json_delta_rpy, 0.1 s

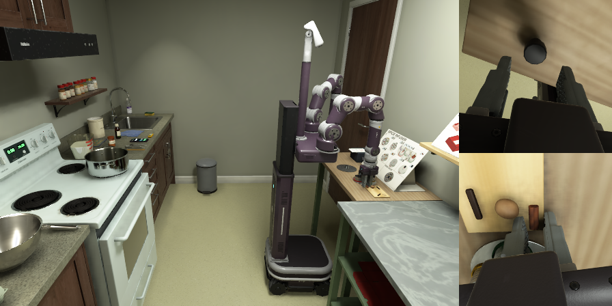R 330 -158 20, 1 0 -100, -98 -18 0, 21. L 250 343 84, 0 0 -100, 27 -96 0, 54. Base. Camera -459 -1726 808, -2 94 -35, 100 2 0

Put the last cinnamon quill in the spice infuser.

{}
